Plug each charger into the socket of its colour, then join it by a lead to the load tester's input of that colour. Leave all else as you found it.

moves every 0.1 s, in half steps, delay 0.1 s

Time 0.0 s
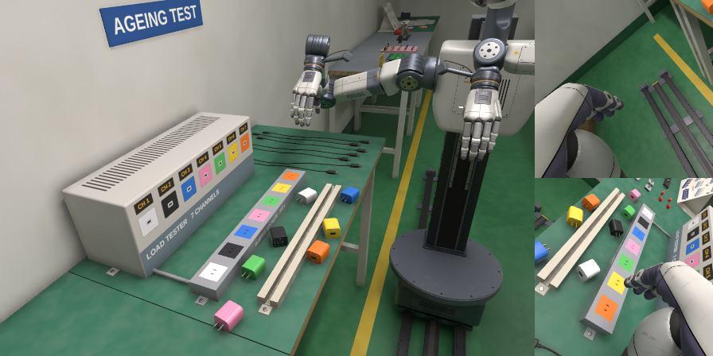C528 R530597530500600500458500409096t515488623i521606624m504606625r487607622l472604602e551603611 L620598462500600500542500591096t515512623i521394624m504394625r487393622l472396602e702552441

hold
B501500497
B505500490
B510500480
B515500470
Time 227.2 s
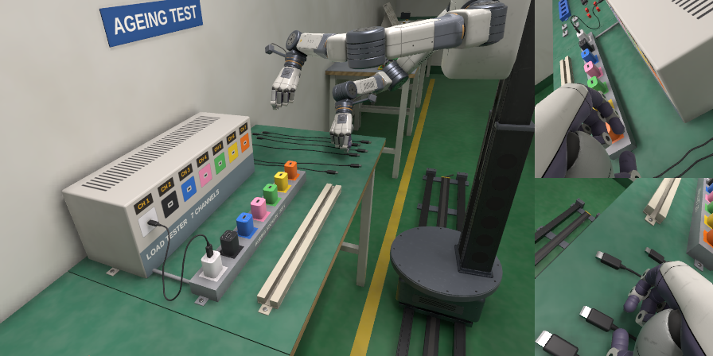C528 R566645561511599495464500407010t518529607i518565608m506544574r490541566l479539559e627598641 L504595549489599505542500591010t518471606i518435608m506457574r490459566l478461559e562541499

R499532502
R500522500
R500512500
hold
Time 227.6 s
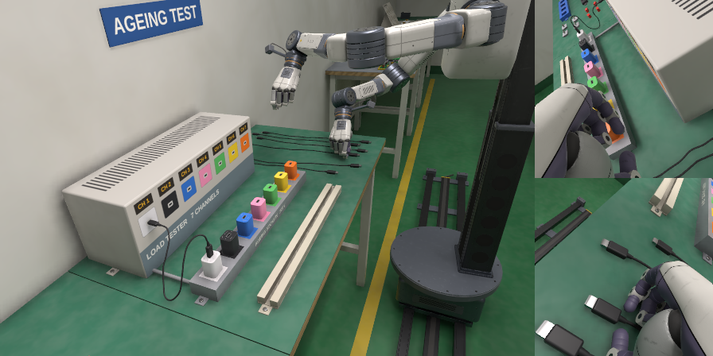C528 R566650562511599495464500407010t518529606i518565607m506544574r490541566l479539559e628600640 L504595549489599505542500591010t518471606i518435608m506457574r490459566l478461559e562541499

hold
Rt500504500i501495500
hold
R500506500
Rt500503501i500496501
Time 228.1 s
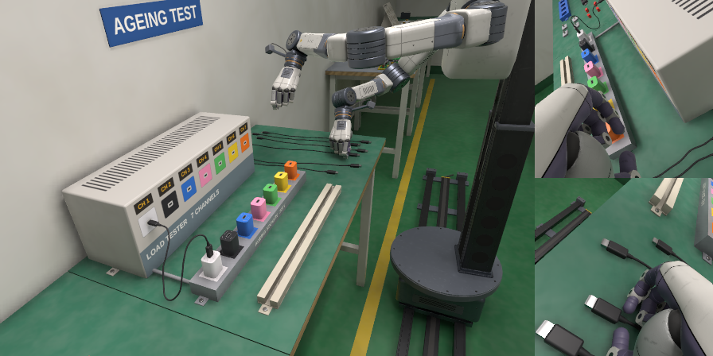C528 R566650562511599495464500407006t518531606i518562607m506544574r490541566l479539559e628600640 L504595549489599505542500591010t518471606i518435608m506457574r490459566l478461559e562541499

Ri500496501
Ri500496501
Rt500503500i500495500
Rt500503500i501495500
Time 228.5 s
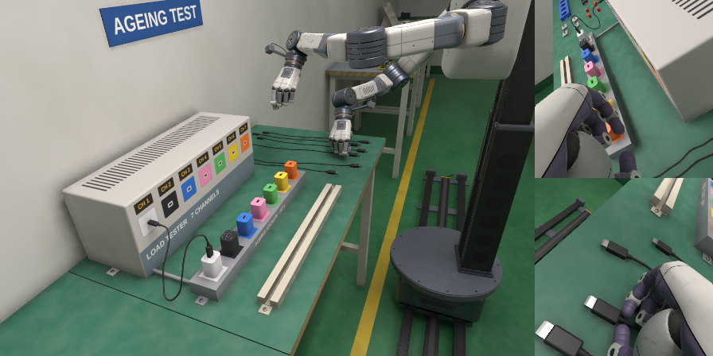C528 R565650562511599495464499407001t518534606i519557608m506544574r490541566l479539559e628600640 L504595549489599505542500591010t518471606i518435608m506457574r490459566l478461559e562541499

Rt500503500i501495500
Rt500503500
Rt500502499i500497499
Rt501511494i502489493m500500498r500500498l500500498
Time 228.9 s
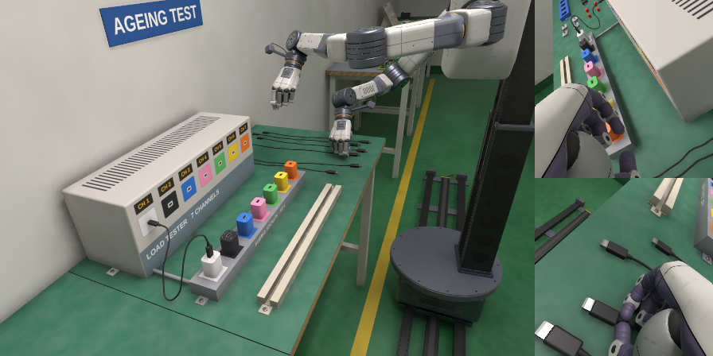C528 R565650562511599495464499407000t518536606i520553608m506544574r490541566l479539559e628600640 L504595549489599505542500591010t518471606i518435608m506457574r490459566l478461559e562541499

Rt503519488i504482487m500500497r500500497
Rt503521486i505481485m500500497l501500497
Rt502519488i504482487m500500497r500500497l501501497
Rt502520487m500500497r500500497
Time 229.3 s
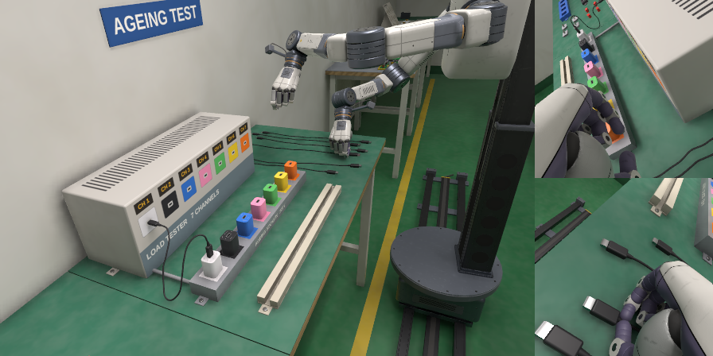C528 R565651562511599495464499407000t518538605i519552606m506544571r490540563l479539557e628600640 L504595549489599505542500591010t518471606i518435608m506457574r490459566l478461559e562541499

Ri504481487m500500497l501501498
Rt503521486i505481486m500500497r500500497l500500498
hold
Rm500500497r500501497l500500498
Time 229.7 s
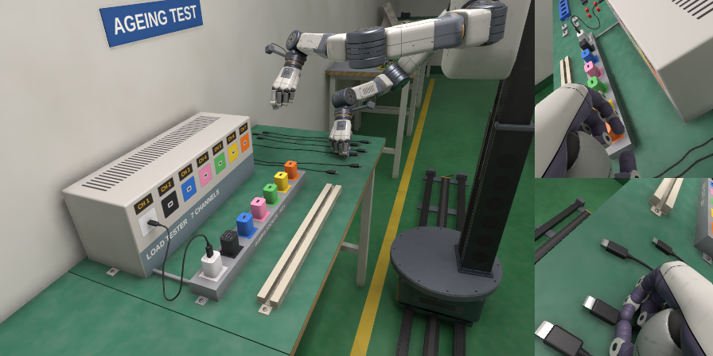C528 R565650562511599495464499407000t518538605i519551607m506544568r490540560l479540554e628600640 L504595549489599505542500591010t518471606i518435608m506457574r490459566l478461559e562541499

hold
R502498501m500500497r500501498l500501498
R502488501 L500504503
R500476500 L506518522
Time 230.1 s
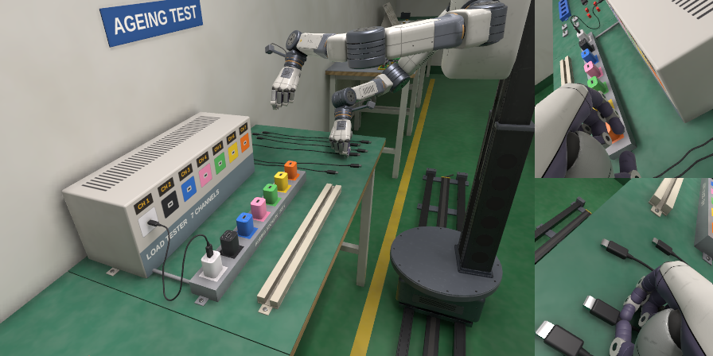C528 R566650562511599495464500407000t518538606i519551607m506544564r490541557l478541552e628600640 L504595549489599505542500591010t518471606i518435608m506457574r490459566l478461559e562541499

R502464497t503522485i505480484m500501499r500501499l500501499 L514536544
R520460490500506500500 L520554569500498500500
R542458482500514500500 L523566581
R559462473500518500500 L527572589500498500500e499538583
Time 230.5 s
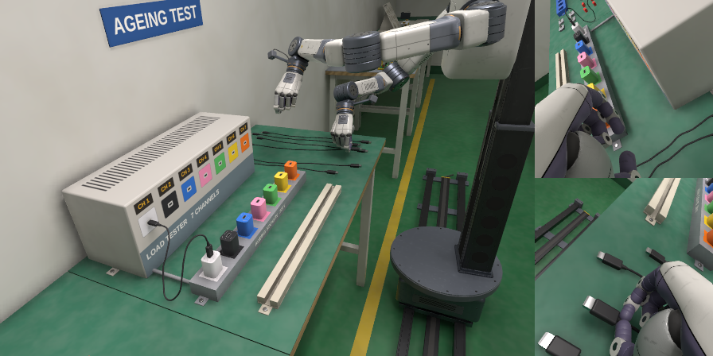C528 R568643560511599495462500408000t518538606i519552607m506545563r490542556l478542551e628599641 L507603559489599505541500591010t518471606i518435608m506457574r490459566l478461559e561545505

R567464469500520500500 L527574585e502536585
R570468466501522498500 L524578577500498500500
R570470466501524498500 L521586564
R568468465500522500500 L515592550
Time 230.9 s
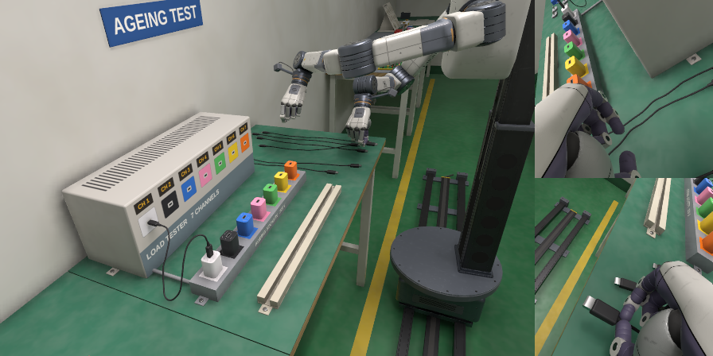C528 R581637555510599494449500414000t518538606i519552607m506545563r490542556l478542551e635603643 L512618575489599505540500592010t518471606i518435608m506457574r490459566l478461559e561553521

R570470466498522499500 L511594534
R562472470498518499500 L506582518
R550478475501516498500 L504566508
R527486485 L499538502
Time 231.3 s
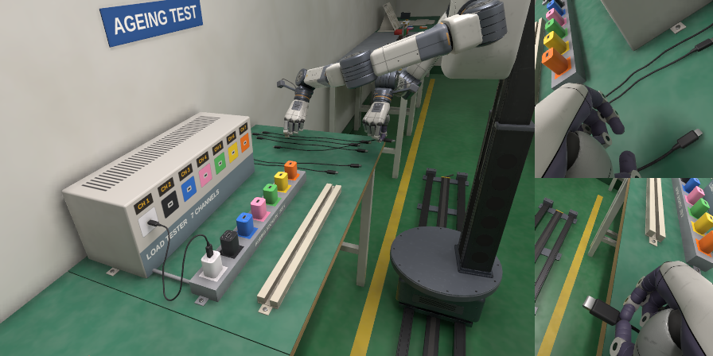C528 R593631548509599492437500422000t518538606i519552607m506545563r490542556l478542551e641608640 L514635581489599505540500592010t518471606i518435608m506457574r490459566l478461559e565563531

hold
hold
hold
hold
hold
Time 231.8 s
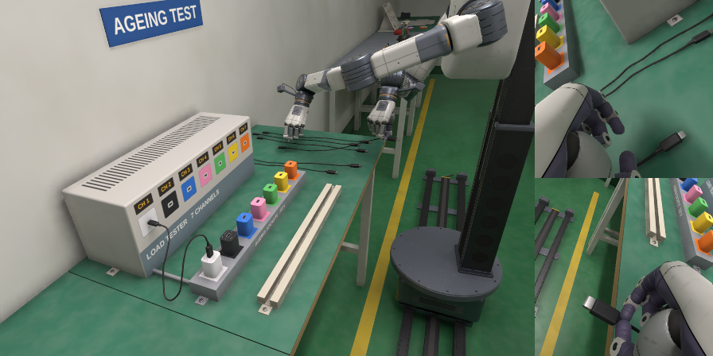C528 R596630547510599493435501424000t518538606i519552607m506545563r490542556l478542551e643609638 L513638581489599505540500592010t518471606i518435608m506457574r490459566l478461559e566565533

R500500500 L490520510500492500500
L480540520500486500500
L479554524500486500500
L482550519500488500500
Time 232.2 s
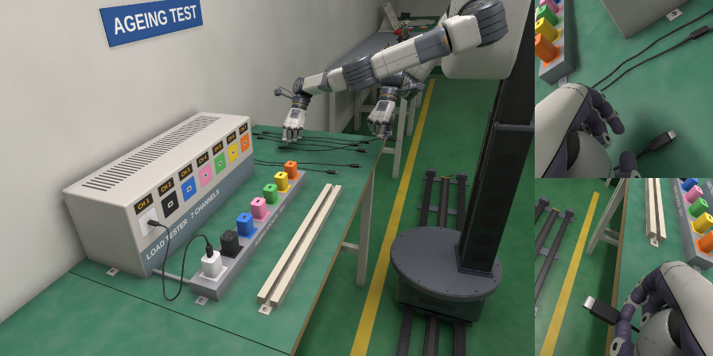C528 R596630547510599493435501424000t518538606i519552607m506545563r490542556l478542551e643609638 L511643583489599504534500594010t518471606i518435608m506457574r490459566l478461559e569567539

L493542509
R501500498 L499528502
L500516497
hold
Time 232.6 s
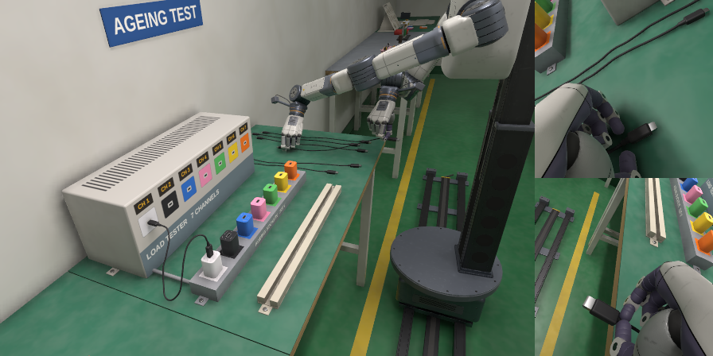C528 R596630547510599493435501424000t518538606i519552607m506545563r490542556l478542551e643609638 L510650585489599504530500595010t518471606i518435608m506457574r490459566l478461559e575571552

hold
hold
Lt500496500i500505500
hold
hold
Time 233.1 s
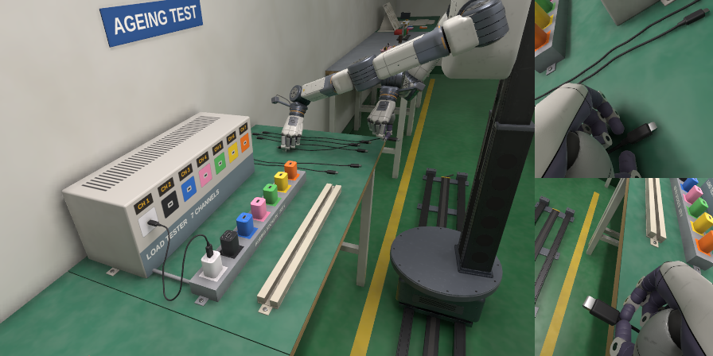C528 R596630547510599493435501424000t518538606i519552607m506545563r490542556l478542551e643609638 L509650585488599504531500595009t518471606i518436607m506457574r490459566l478461559e576571552

Lt500497500i501504500
Li501504501
Li500504501
Lt500497501i500504501
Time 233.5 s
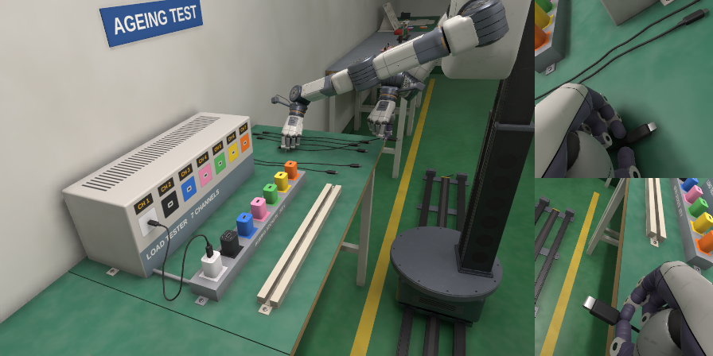C528 R596630547510599493435501424000t518538606i519552607m506545563r490542556l478542551e643609638 L509650585488599504531500595002t518467606i519441607m506457574r490459566l478461559e576571552

Li500504500
Lt500497500i500505500
Lt500499500i500500501
Lt501494496i502507496m500500499r500500499l501499499
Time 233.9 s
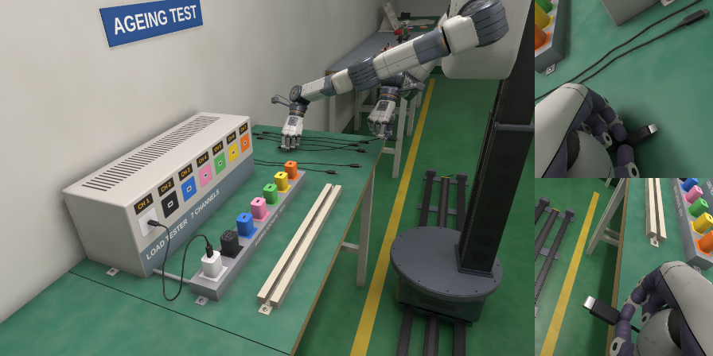C528 R596630547510599493435501424000t518538606i519552607m506545563r490542556l478542551e643609638 L509650585488599504531500595000t518464606i519445608m506457574r490459566l478461559e576571552

Lt502486491i503514490m501500497r500500497l501499497
Lt503479486i505520485
Li503518487m500500497r500500497
Li504518488m500500497r500500497l501500498
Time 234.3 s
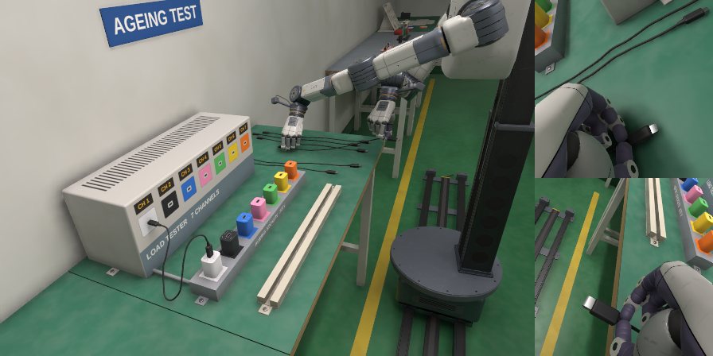C528 R596630547510599493435501424000t518538606i519552607m506545563r490542556l478542551e643609638 L509651585489599504531500595000t518462604i520448606m507457571r490459563l479460557e576571552

Lm500500497l501500498
Lt503480487m500500497r500500497l500500498
Lt503479487i504518487m500500497r500500497l500500498
R499498502 L500502500
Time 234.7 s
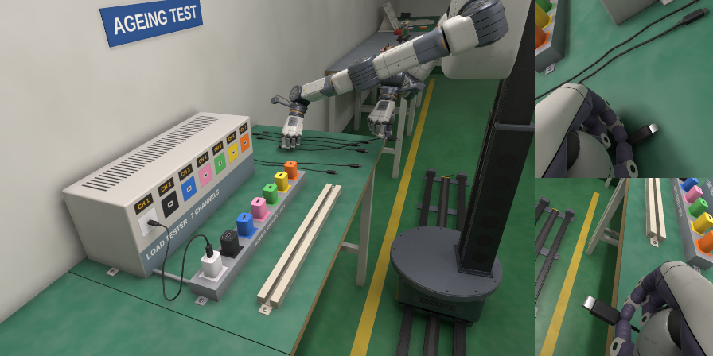C528 R596630547510599493435501424000t518538606i519552607m506545563r490542556l478542551e643609638 L509651585489599504531500595000t518462605i519448606m507457568r490460561l479460555e576571552

R495484509502498504500 L500496500t503479486i504519486m500500497r500499497l500499498
R491468518505496509500 L500486500
R486450527509492515500 L498468499
R486440535514490518500 L500450500t503479485i504520485m500499498r500499499l500499499e470470467
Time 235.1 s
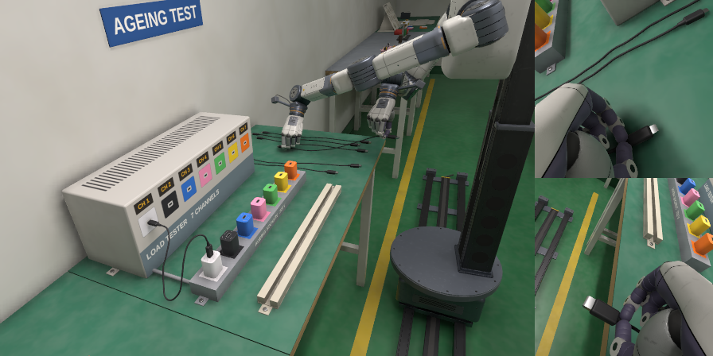C528 R595627549507600494436500423000t518538606i519552607m506545563r490542556l478542551e641608639 L509650585489599504531500595000t518462606i519448607m507456564r490459557l479459552e575571551

R483430538515490520500 L500426497
R482428539515490520500 L501408498500502500500
R482426539514490521500 L502394497500506500500t503478485m500499500r499499499
R482428539514488521500 L507388495500514500500
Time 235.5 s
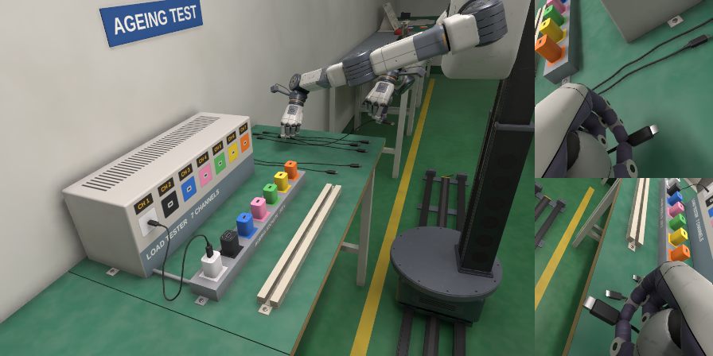C528 R591614556494600503442499419000t518538606i519552607m506545563r490542556l478542551e634603643 L509637585488599504531500595000t518462606i519448607m507455563r490458557l478459552e569564543

R484428540514488521500 L512382491500522500500e465438432
R482428542515490520500 L517380488500528500500e469434430
R483432538515490520500 L518382486498530499500e477434432
R484438533514492518500 L517388488500530497500e484442442
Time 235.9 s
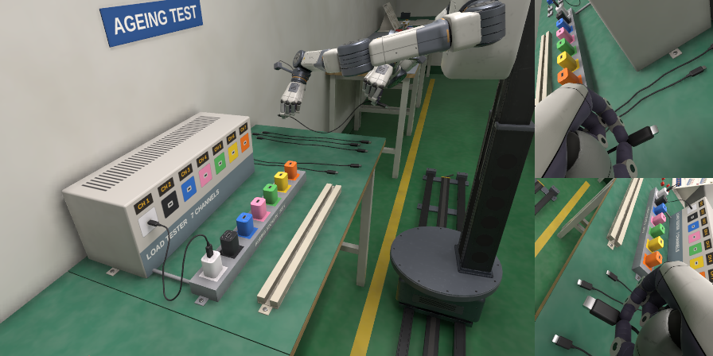C528 R587600564479597511448499415000t518538606i519552607m506545563r490542556l478542551e626596648 L511614583488599505543500590000t518461606i519448607m507455563r490457556l478458551e562552530

R488450529510492513500 L515406491500526497500e490450454
R490462523507494511500e476462524 L511430493500520500500e493460467
R493480512e481470521 L505460497
R496492505 L501484498500504500500
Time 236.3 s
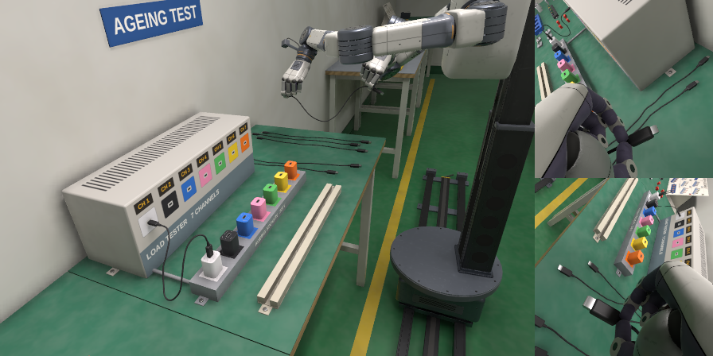C528 R584589570469594517453500412000t518538606i519552607m506545563r490542556l478542551e621588652 L515595581490599507558500581000t518461606i519448608m507455563r490457556l478458551e560542520

hold
hold
hold
hold
L500502503
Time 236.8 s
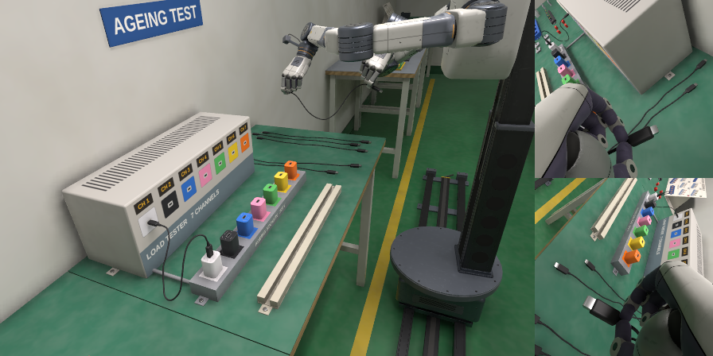C528 R584588571468593517453500412000t518538606i519552607m506545563r490542556l478542551e620586653 L515593581490599507560500580000t518461606i519448608m507455563r490457556l478458551e560541519

hold
hold
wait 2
B500503501
B501510502
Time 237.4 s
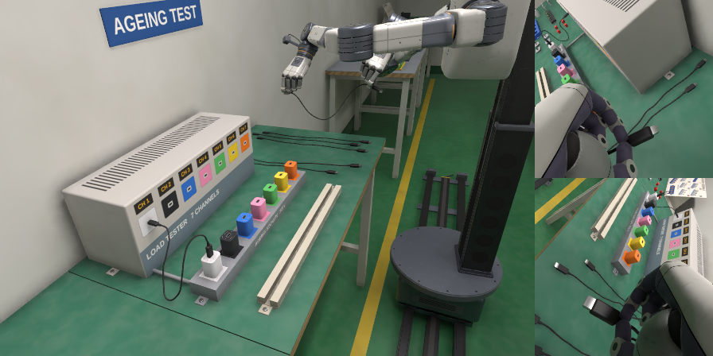C528 R584588571468593517453500412000t518538606i519552607m506545563r490542556l478542551e620586653 L515593581490599507560500580000t518461606i519448608m507455563r490457556l478458551e560541520

B502519504
B503527505
B504534507
B505541508
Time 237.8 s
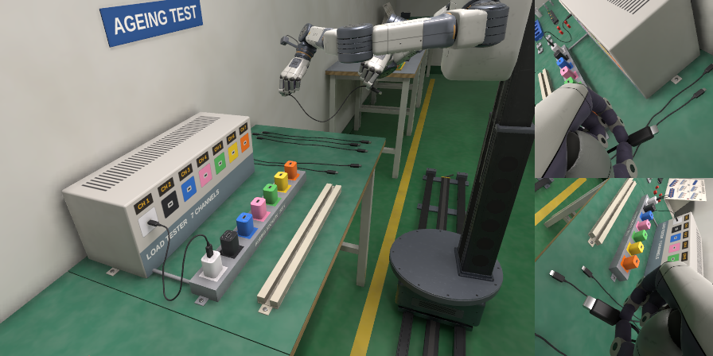C528 R581588564468593517454500411000t518538606i519552607m506545563r490542556l478542551e616586646 L512593574490599507559500581000t518461606i519448608m507455563r490457556l478458551e557541512

B506548509
B506553510
B507558512
B509562513
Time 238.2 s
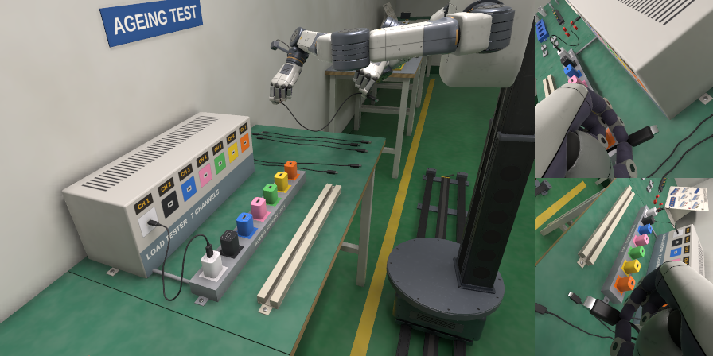C528 R572588543467593516457500410000t518538606i519552607m506545563r490542556l478542551e605586626 L503593551490599507557500582000t518461606i519448608m507455563r490457556l478458551e550541490

B510566513
B511568513
B512570514
B513570515
